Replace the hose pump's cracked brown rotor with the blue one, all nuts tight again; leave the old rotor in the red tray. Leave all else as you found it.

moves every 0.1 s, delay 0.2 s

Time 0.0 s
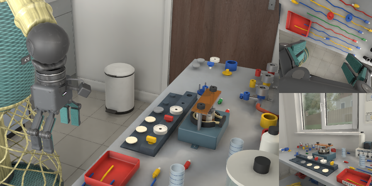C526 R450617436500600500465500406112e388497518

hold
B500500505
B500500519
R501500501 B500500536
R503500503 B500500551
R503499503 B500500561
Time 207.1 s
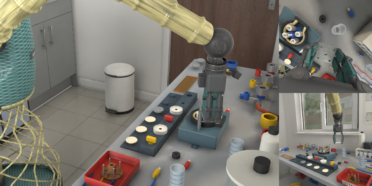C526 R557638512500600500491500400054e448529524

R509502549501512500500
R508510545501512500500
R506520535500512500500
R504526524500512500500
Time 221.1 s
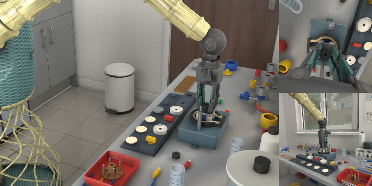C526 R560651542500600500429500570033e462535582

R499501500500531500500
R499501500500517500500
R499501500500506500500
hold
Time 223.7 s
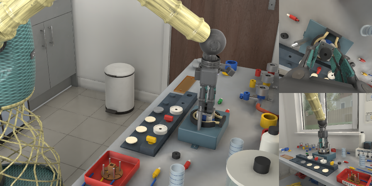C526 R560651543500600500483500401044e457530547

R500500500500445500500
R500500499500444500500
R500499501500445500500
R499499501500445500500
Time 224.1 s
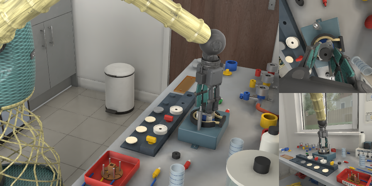C526 R560652543500600500562500421044e456534533

R499500501500444500500
R500500500500444500500
R500500500500445500500e499516475
R500500501499445500500
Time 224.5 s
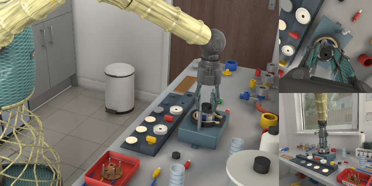C526 R560651543500600500600500504044e454541518

R499500501500445500500
R500500501500444500500
R500500500500446500500e499517482
R500500501500456500500
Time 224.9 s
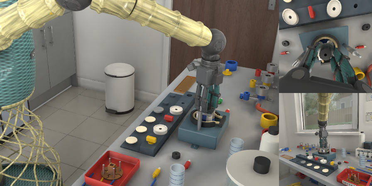C526 R560651543500600500564500577044e454547510

R500500501500470500481
R499499501500494500500
R499499501500518500500
R500499501500539500500e500491509
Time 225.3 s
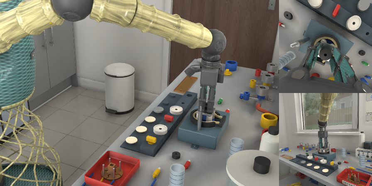C526 R560651543500600500527500596034e453551506

R500499501500551500500
R500499501500556500500
R499499500500556500500
R499499500500555500500
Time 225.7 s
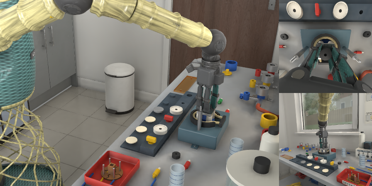C526 R560652543500600500582500558033e454546512

R499498500500556500500e501485520
R499498500500556500500
R499498500500556499500
R500498500500556499500
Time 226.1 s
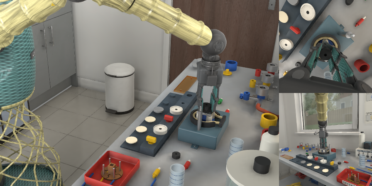C526 R560652543500600500599500489033e455541519

R500498500500556500500
R500498500500556500500
R499498500500556500500
R499498500500556500500e502491529
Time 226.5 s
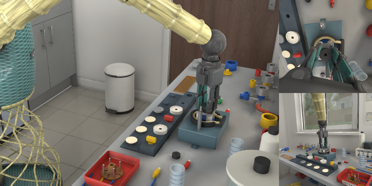C526 R560652543500600500558500418033e456535530

R499498500500556500500
R499498500500555500500
R500498500500555500500
R500498500500556500500
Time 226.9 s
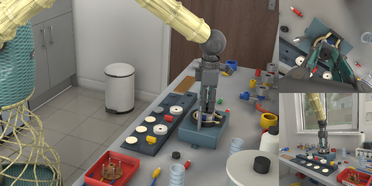C526 R560652543500600500468500405033e457531547

R500498500500556500500
R500498500500555500500
R500498500500555500500
R500498500500556500500
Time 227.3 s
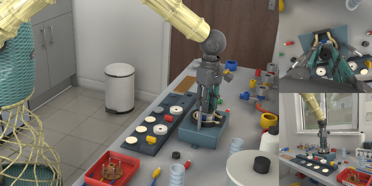C526 R560652543500600500408500460033e459531561

R500498500500556500500
R500498500500555499500
R500498500500555499500
R500498500500556500500
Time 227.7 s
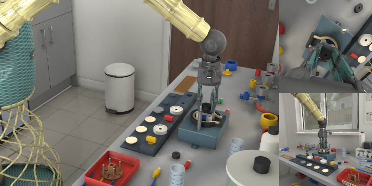C526 R560652542500600500409500542033e461533575

R500498500500554500500
R500498500500544500500
R500498500500532500500
R500498500500518500500
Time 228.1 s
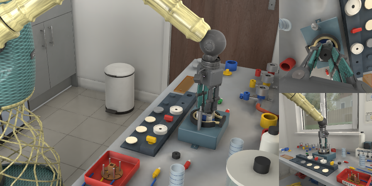C526 R560652542500600500457500590033e463537585

hold
hold
R500498500500487500511
R500498500500473500500
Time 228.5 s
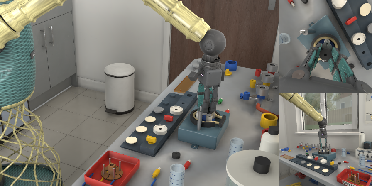C526 R560652542500600500479500598033e463539589

R500498500500459500500
R499499500500449500500
R499500501500445500500
R499500500500445500500
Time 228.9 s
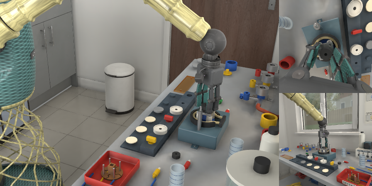C526 R560651542500600500430500571044e462535581

R500499500500444500500e495490465
R500500500500444500500
R500500500500444500500
R500500501500445500500
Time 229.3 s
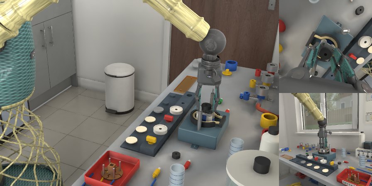C526 R560651543500600500400500506044e460532571

R500499501500445500500
R499500500500445500500
R499500500500444500500
R500500500500444500500
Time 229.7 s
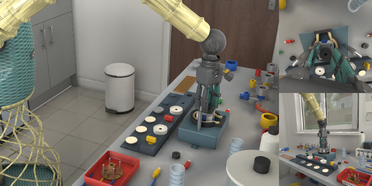C526 R560652543500600500436500423044e458530553

R500500500499445500500
R500500500499445500500e496507466
R500500501500444500500
R499500500500445500500
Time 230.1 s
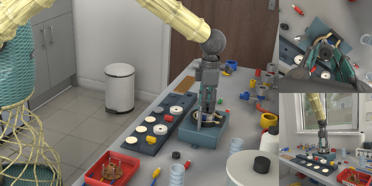C526 R560652543500600499515499401044e456532539

R499500500500445500500
R500499501500445500500
R500499501500444500500
R500500500500445500500
